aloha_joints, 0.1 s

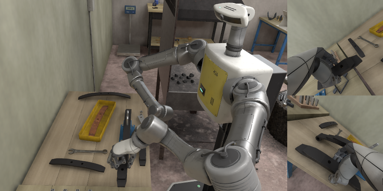R joints 61 38 -100 127 -161 94 -58, 397 -113 25, 0 0 -100, 99 -17 0, 50, tips 13 18 134, 25 84 135, 6 84 135, -11 85 131. L joints 71 70 -96 137 27 -63 93, 545 194 213, 0 0 -100, -98 18 0, 31, tips 14 -25 134, 26 -72 135, 6 -72 135, -11 -46 60. Torso joints 814. Base. Camera 623 850 939, -19 -83 -52, -98 19 5
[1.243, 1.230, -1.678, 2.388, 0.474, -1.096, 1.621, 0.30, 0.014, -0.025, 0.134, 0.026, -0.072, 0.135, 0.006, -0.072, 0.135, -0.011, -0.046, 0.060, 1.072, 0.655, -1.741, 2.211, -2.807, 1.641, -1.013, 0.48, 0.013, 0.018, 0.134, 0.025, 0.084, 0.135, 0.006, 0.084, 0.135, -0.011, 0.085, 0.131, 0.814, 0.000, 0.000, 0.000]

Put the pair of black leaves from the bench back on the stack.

[1.247, 1.232, -1.676, 2.391, 0.479, -1.098, 1.620, 0.15, 0.007, -0.068, 0.116, 0.023, -0.051, 0.128, 0.006, -0.050, 0.125, -0.011, -0.047, 0.061, 1.070, 0.655, -1.742, 2.211, -2.811, 1.640, -1.012, 0.48, 0.013, 0.018, 0.134, 0.025, 0.083, 0.135, 0.006, 0.084, 0.135, -0.011, 0.084, 0.131, 0.814, 0.000, 0.000, 0.000]
